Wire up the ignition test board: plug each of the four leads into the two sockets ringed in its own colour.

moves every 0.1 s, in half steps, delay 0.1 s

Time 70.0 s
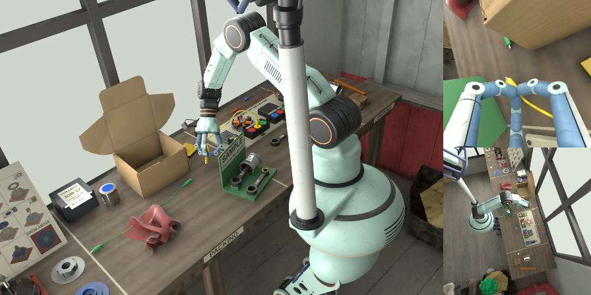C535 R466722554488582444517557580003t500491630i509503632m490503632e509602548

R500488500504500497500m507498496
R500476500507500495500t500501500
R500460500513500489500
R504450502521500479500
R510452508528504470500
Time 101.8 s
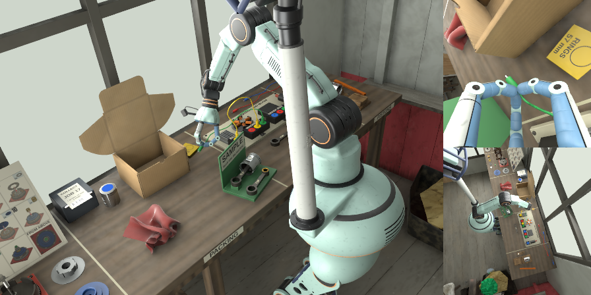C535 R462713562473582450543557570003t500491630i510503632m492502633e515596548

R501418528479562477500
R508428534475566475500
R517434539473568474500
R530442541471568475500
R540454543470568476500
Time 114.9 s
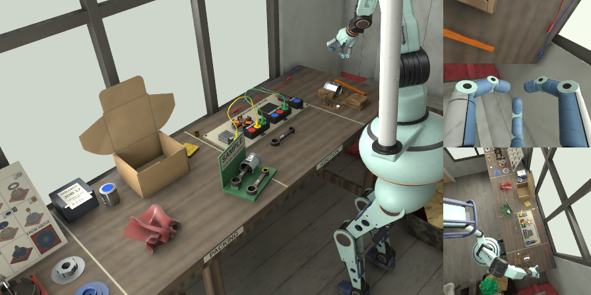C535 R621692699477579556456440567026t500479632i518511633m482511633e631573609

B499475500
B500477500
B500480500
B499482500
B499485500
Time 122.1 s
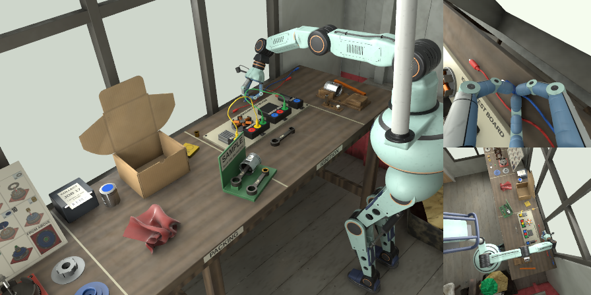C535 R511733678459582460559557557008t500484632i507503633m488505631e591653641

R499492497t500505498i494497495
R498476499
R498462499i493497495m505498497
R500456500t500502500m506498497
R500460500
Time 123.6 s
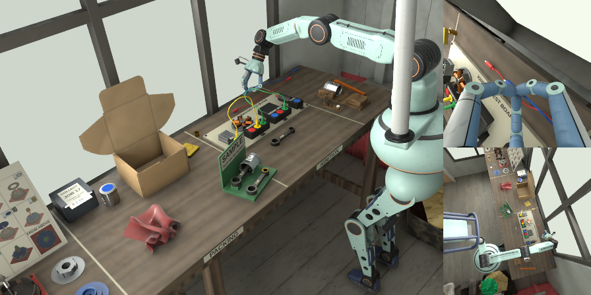C535 R511721678458582461559557557004t500490630i507502632m489505632e591642641

R505462498509502505500
R508460498515504506500m507498496
R515462497521506507500t500502500
R523468495528506507500
R531474494532504504500
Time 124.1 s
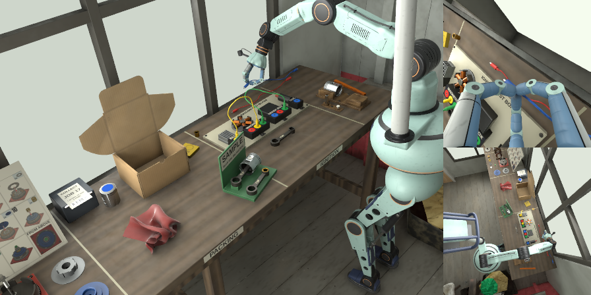C535 R513712678452584474558552562003t500490630i507502633m489505632e594621637

R541476493537504500500i491497494
R549476490542502498500m507497496
R555472487546500496500t500502499
R563470485547500494500
R565468486548500492500
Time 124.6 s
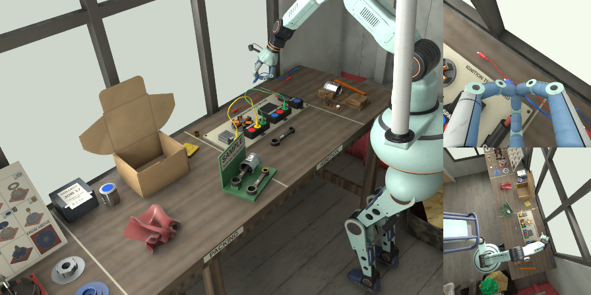C535 R526705676452587508559525576003t500491631i507502633m489504633e601595625

R563470485544500490500
R557474483539498487500
R554478484536498488500
R555478483535498485500
R564478478537498482500
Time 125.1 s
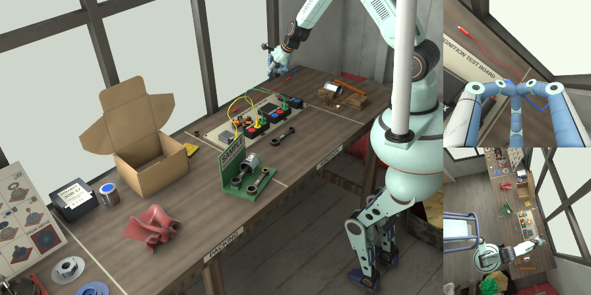C535 R540697674458582538559493580003t500491631i507502633m489504633e609579611

R575474468543498476500
R580468459547498469500
R577466447545496463500
R570470436543494460500
R557476426540492456500
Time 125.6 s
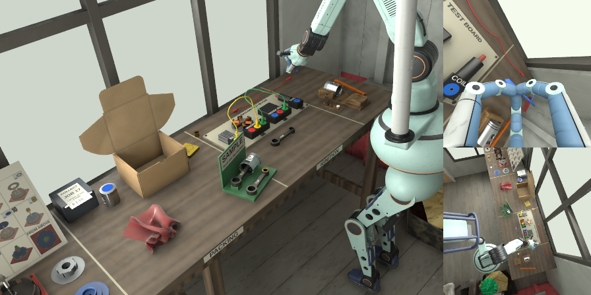C535 R563687663476567570546444569003t500491631i507502633m489504633e615569598

R541484422537490454500
R517500432528492458500
R497520448520494463500
R475548466510498469500
R462570481504502477500
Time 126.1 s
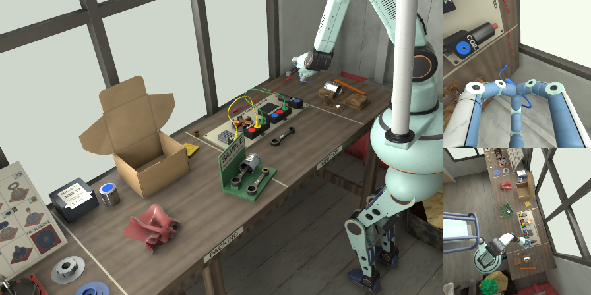C535 R570686646492551586513415552003t500491631i507502633m489504633e607571589

R465580492498502483500
R474582497495502488500
R486570501495502493500
R493558501497502494500
R497538501497500496500
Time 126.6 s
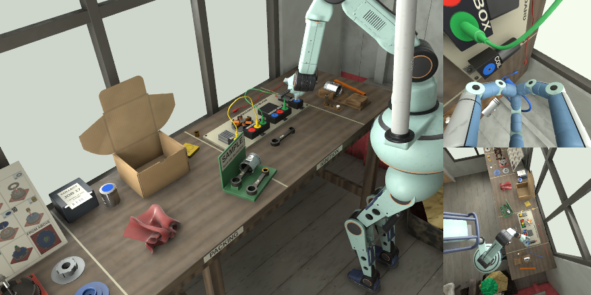C535 R563706645501553585503415553003t500491631i507502633m489504633e587587591

R498524499497500496500
R500510500
hold
hold
hold
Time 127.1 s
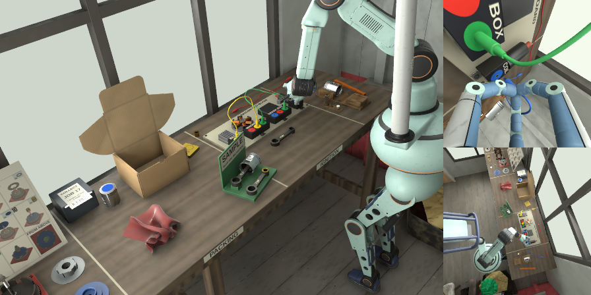C535 R563710645502554584501416554003t500491631i507502633m489504633e583592592

hold
R504510497494498499500
R508520498489498499500
R509518505
R509512509
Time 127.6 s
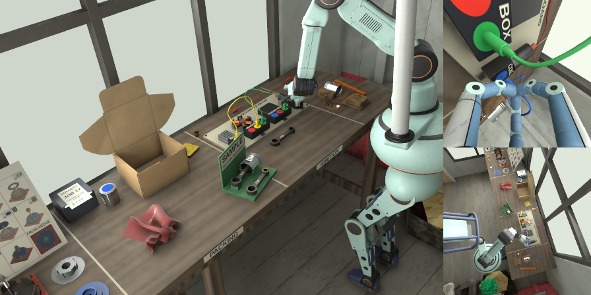C535 R564712644502557582500418557003t500491631i507502633m489504633e583592592

R508508511
R508506511
R505510507
R501514503
R498516499
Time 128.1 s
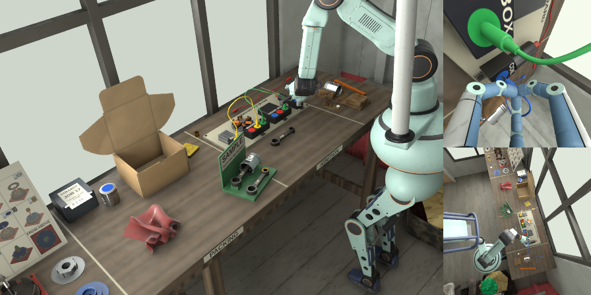C535 R565714647502557582500418557003t500492629i506504633m489506633e583593595

R499516497
Rt500499501i492494495m508495496
Rt500499501i493494496m508495496
hold
Ri493493495
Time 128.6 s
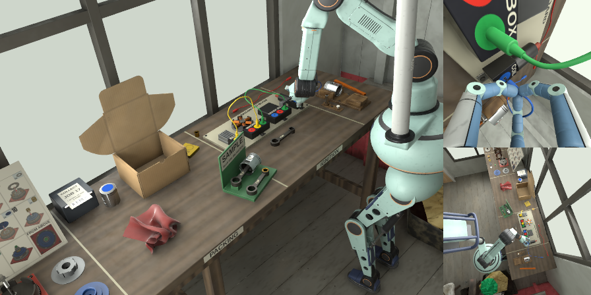C535 R565715646502557582500418557006t500492630i507507634m487509634e582594594

hold
hold
R500500504
R501490503
R501482503
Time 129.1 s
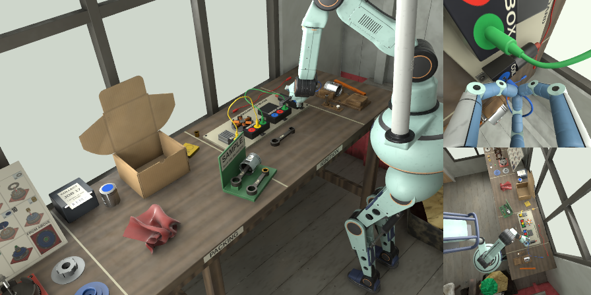C535 R565714646502558582500418558004t500492630i507504634m488506634e582593594

R500476500t500501500i492496495
R497478496t500502499i491496494m508498495
R495484493
R496492495m508497495
R496496498
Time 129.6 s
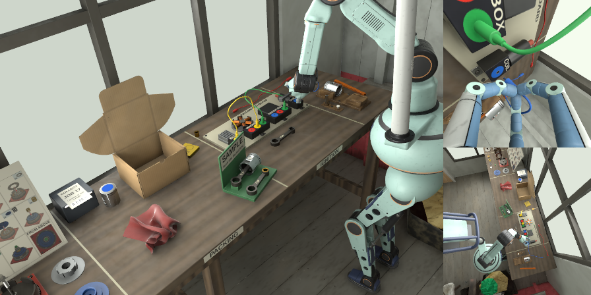C535 R565710645502558582500418558003t500491630i507503634m489504633e586589593

hold
hold
Ri490496493
hold
R503502499
R501516498496498500500
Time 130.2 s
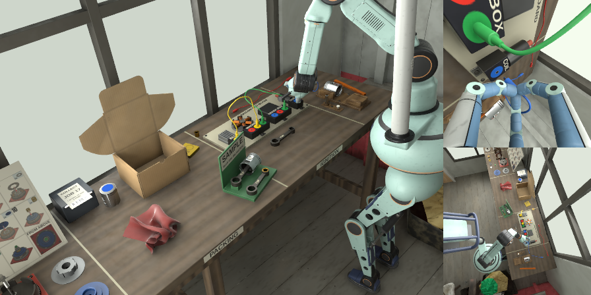C535 R564709645502558582500418558002t500491631i507502634m489504633e586589593

R501528498492498498500
R504524505
R509514509
R509508512
R508510511
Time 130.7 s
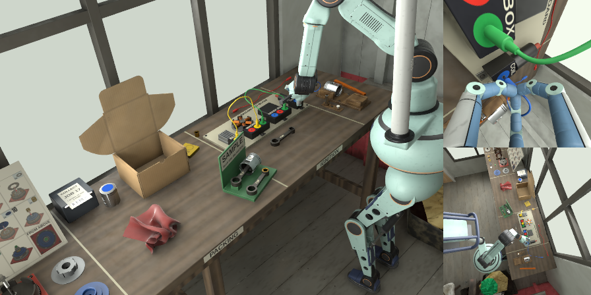C535 R565714646502560580499420560002t500492630i506503634m489504633e584591595

R505514507
R502516501
R499516497m510496493
R498514495
hold
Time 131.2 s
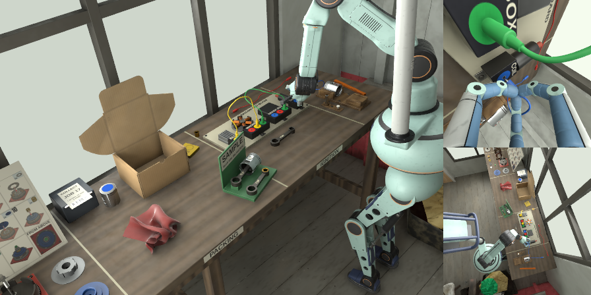C535 R566715647502560580499420560005t500493630i506506634m485507636e584592596

hold
Rm514493491
Ri491495494
hold
Rt500500501i494497496m511496493
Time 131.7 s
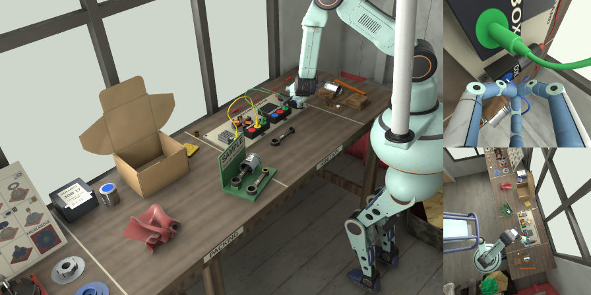C535 R566716647502560580499420560006t500492630i506503633m484507636e583593596

Rt500499501i494498497m510497494
hold
R500504500
R500508500t500501499i492496495m512495492
R500510500t500504497i488494492m516493489
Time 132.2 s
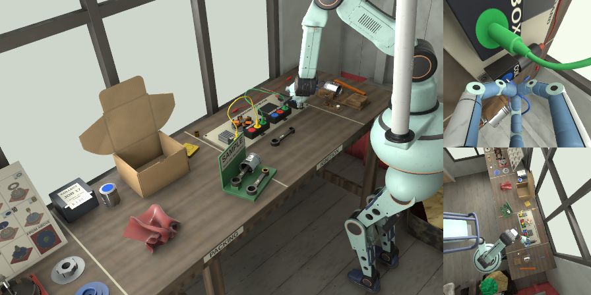C535 R566717647502560580499420560007t500491631i507503634m484507636e583593596

R500512500t500506496i486493489m518491486
R500514500t500502499i490496494m514493491
Rt500503498i489494492m516491489
R499514502t500504497i486492490m519489486
hold
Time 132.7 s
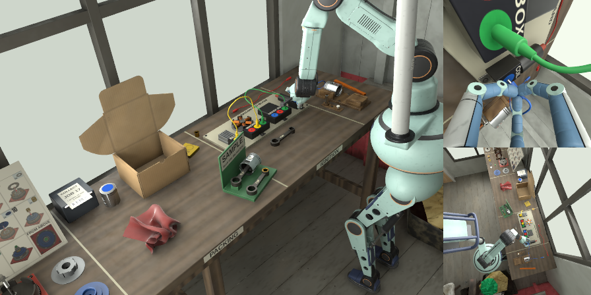C535 R566717647502560580499420560007t500493630i506504633m484510637e582594596

hold
hold
R497514501t500505496i485490487m521487483
R497518501t500508494i481488483m525485479
R497520501t500508493i480487482m526484477
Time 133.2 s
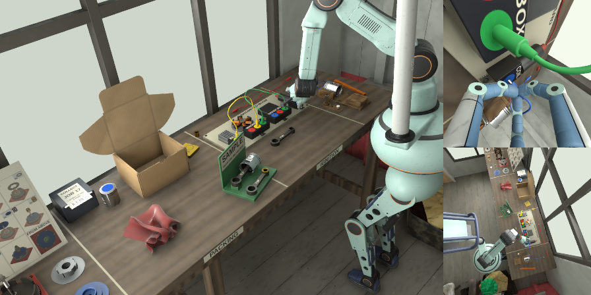C535 R566718647502560580499420561006t500494630i506505633m483510637e582594596

Rt500510491i478485478m529482473
R498518504
R498516504t500506494i485487486m517490487
Rt500501497i490490492m512493492
Rt500497500i495493497m507496497
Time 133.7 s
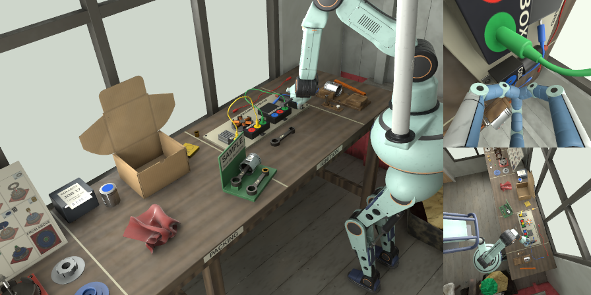C535 R566719646501562579499421562000t500497630i502507631m491504631e582594596

Rt500494501i499496499m502498499
R497502501500500500500t500493501i500496499
Ri499496499
hold
Ri498498499
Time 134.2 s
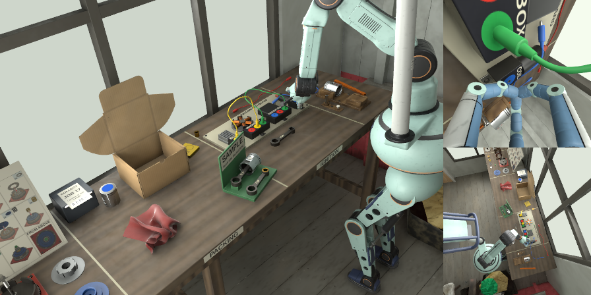C535 R566718646501563578499422563000t500494629i504506632m490503632e583593596

hold
hold
R497510501503500499500
R496516503505500498500
R496520503m504499499
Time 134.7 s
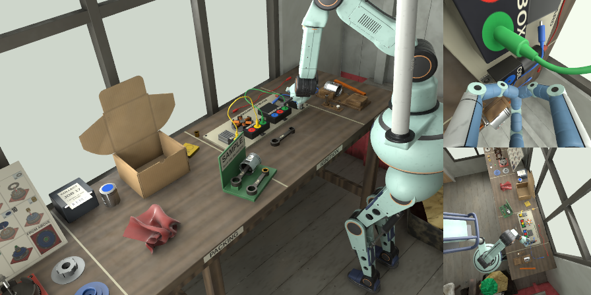C535 R566718646501562579499421562000t500494628i504506632m491504632e583594596

R495524504504502500500
Rt500494503
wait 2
R496524507
R496526507
R496528507
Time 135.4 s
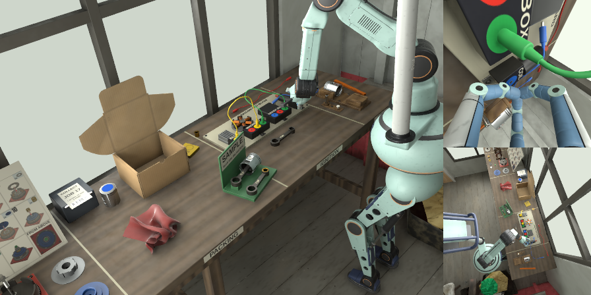C535 R566719646501562579499421562000t500497628i503509632m491506632e582595596

Rt500491504i499495499
hold
R495526509
hold
Rm505496498
R495524509506500497500i498496499
R495518509506494494500t500486505i502498500m502498499
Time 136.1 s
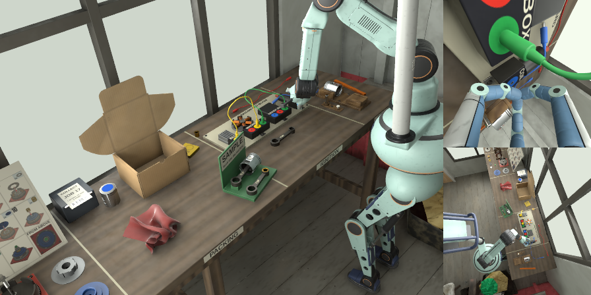C535 R566719646501562578499422562000t500499627i503510632m490506633e582595596

R497510510505488491500t500481506i510502501m496501499
R500498512505476482500t500477506i515505502m492504500
R505486512506462473500t500477507i514505501
R511480517507450463500t500479508i509502501
R513478523511442456500t500492503i504499500
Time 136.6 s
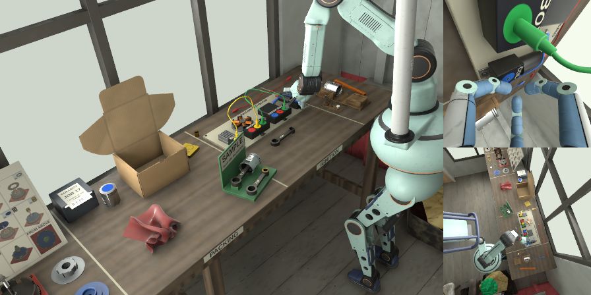C535 R566717648493562578472424558026t500478632i517514633m483509633e585592597

R514478524510438453500t500501500i501498500
R517480528511440451500t500504499
R520482534514440450500t500504500i500499500
R521484537514440450500t500503500
R524484543515440451500i500499500
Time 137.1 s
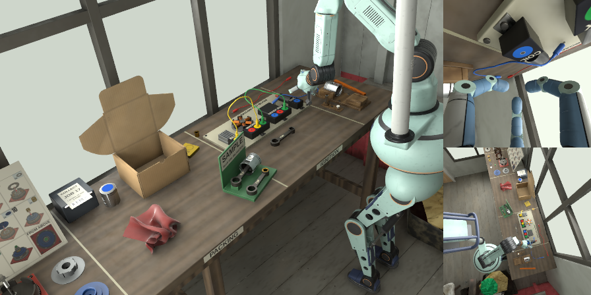C535 R570711656476562575418446518028t500477633i519512633m482510633e594586605

R527482547517442452500i499499500
R528480549519444453500
R530480553522442453500t500501500i499499500m500501500
R531480556523442453500
R531482556523440453500
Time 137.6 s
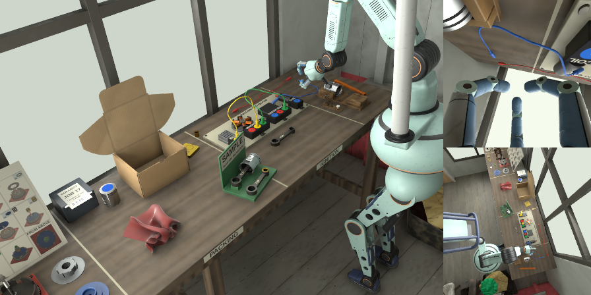C535 R577706669464563569408489462027t500479633i518511633m482510633e608581614

R530484553523442453500
R529486555526442453500
R528492552524442452500
R526496548524442452500
R523500545524442452500
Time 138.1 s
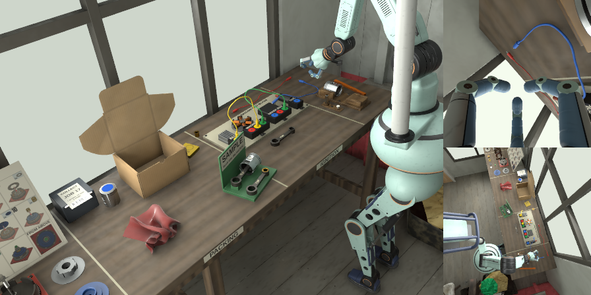C535 R584702683456566560448536422026t500479633i518511633m482511633e622578621

R521506541523444451500
R518514537521444450500
R515520535521442450500
R510530535519442453500
R507540533516444454500
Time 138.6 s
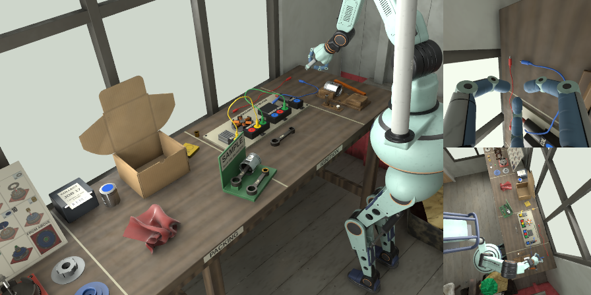C535 R589706694457575551517561423026t500479633i518511633m482511633e627579626

R501546528513454464500
R495546522508464473500
R494538515504480484500
R495526509500494496500
R496512503
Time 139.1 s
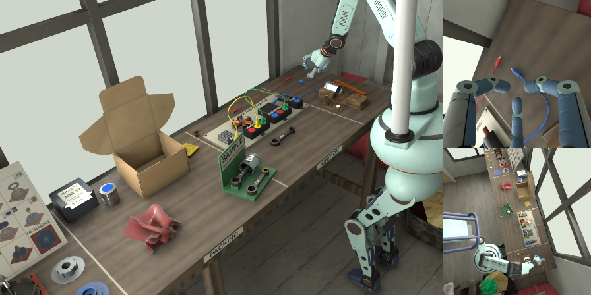C535 R589717700462582543556558440026t500479633i518511633m482511633e625588634

hold
R500500500
hold
R499502502
R490510510500498500500
R480522519
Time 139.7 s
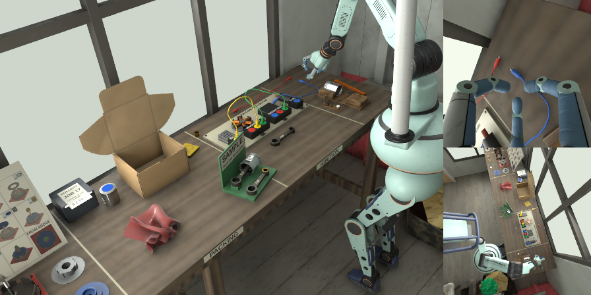C535 R588719700461582543555558440026t500479633i518511633m482511633e624589635

R475538525500498500500
R476552523500498500500
R484552516500498500500
R492542510
R498528504
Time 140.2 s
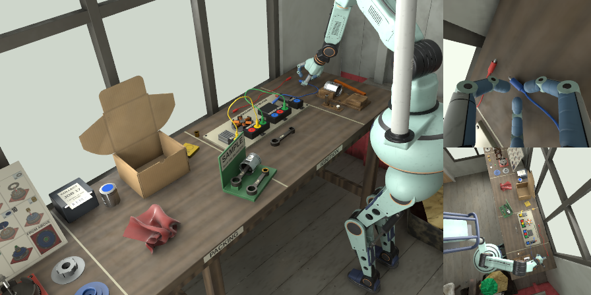C535 R583730706461582542557557441026t500479633i518511633m482511633e620600642

R500518500
R500514500
hold
hold
R498510504500504500500t500505500i495500501m504501502
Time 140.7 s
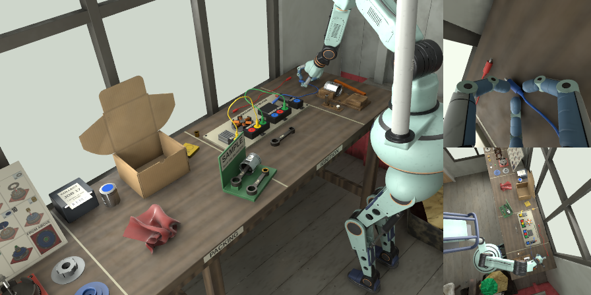C535 R583732705461582542557557441024t500479633i518508632m482507631e620602644

R500510504502506501500m504501502
Rt500505500i495500500m504500501
Rt500504500i494499500m505500500
R498510504t500504500i494499500m505500500
Rt500502500m505501501
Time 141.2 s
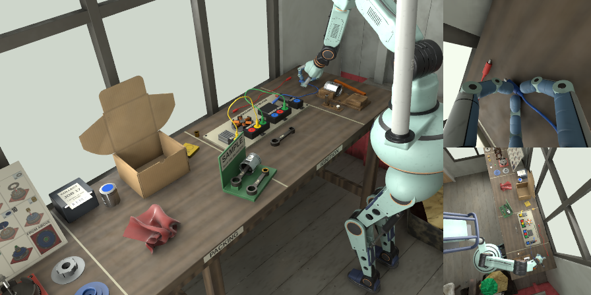C535 R583732706462582543555558440015t500485633i514506632m485505632e619602644

Rt500499500i495499500m505500501
Ri495499500m501502500
Rt500501500i498500499m503502499
Rt500504498i496500497m505501497
R499502502
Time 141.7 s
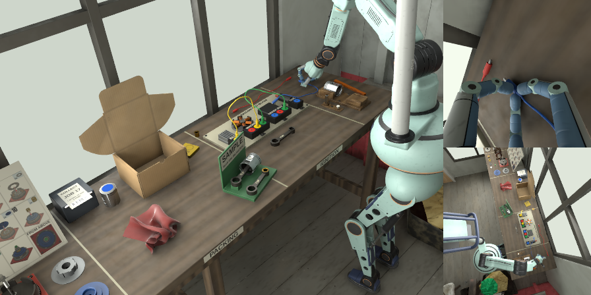C535 R583733706461582543555558440009t500485632i509504633m488504632e619602644

R501492503i496499497
R501476503m504500498
R500462500t500502500i495498497m505498498
R501456498t500502499i494498496m506498497
R501460498t500502499i494497496
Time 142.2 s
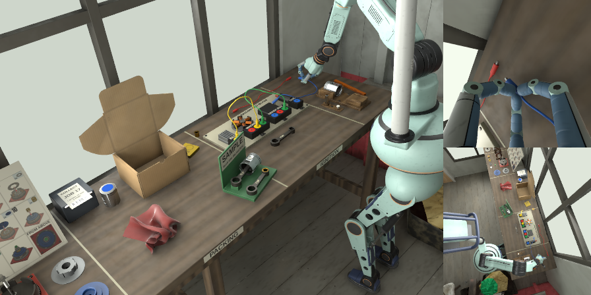C535 R583727706461581543555558440005t500489631i509504632m490505632e620599641

R500476500t500502499i493497496m506498496
R500492500
hold
R500500500t500502500m507498496
Rm507498496
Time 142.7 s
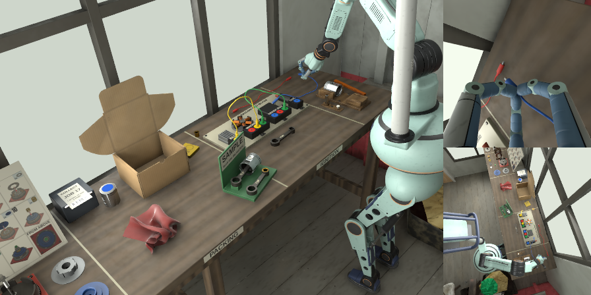C535 R583722706461581543555558440003t500491629i508503632m490504632e621595639

hold
hold
R500496500499502502500t500501500i493498495m507498496
R496490500498504504500
R487474499500510509500
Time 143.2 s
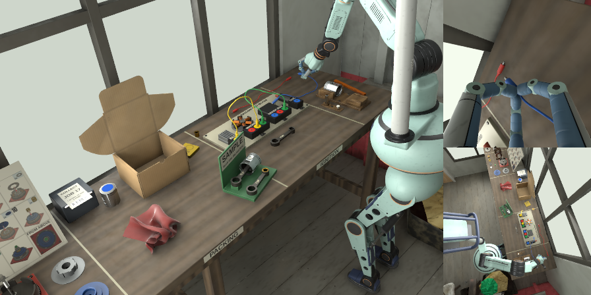C535 R583722706461581543554558439003t500492630i508503632m490504632e621595639

R471454498500514516500
R446432495499518522500
R423418494501518528500
R412410495500518532500
R404406495500516537500
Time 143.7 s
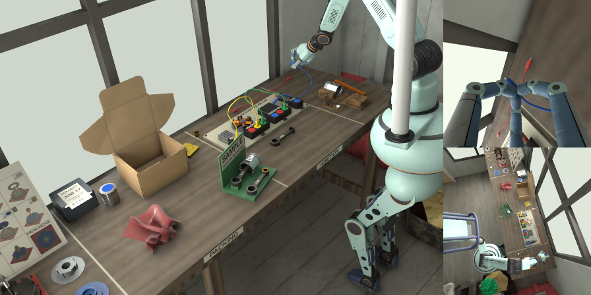C535 R569705705453573550533566433003t500492630i508503632m490503632e619588631

R403406494499514538500
R407408494498514538500
R407400494496516541500
R413398493494516545500
R424398492491518545500
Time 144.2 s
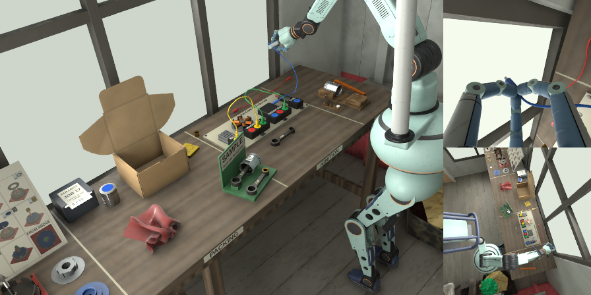C535 R543678704438555557496570429003t500492630i508503632m490503632e616581621

R433394493487520548500
R452394492484520550500
R473392492480522553500
R503396490477526554500
R528402490475528554500
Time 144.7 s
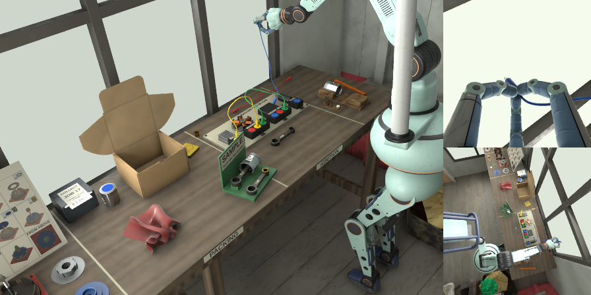C535 R529649702430533564453546425003t500492630i508503632m490503632e617574612

R550410489475530554500
R565420490474530552500
R576430491476530548500
R582438493477530547500
R584448492478528545500
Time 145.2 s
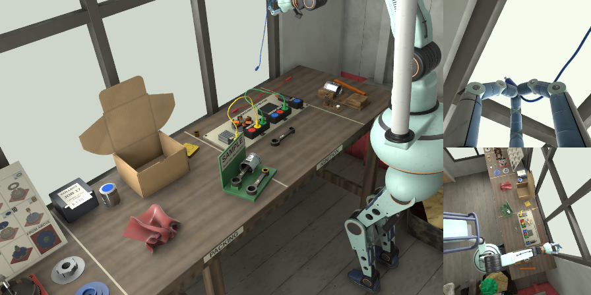C535 R546626700439518577422498438002t500492630i508503632m490503632e628565599

R586458493480528544500
R586464493480528544500
R585470494482528545500
R585476494482528545500
R584482493483528548500
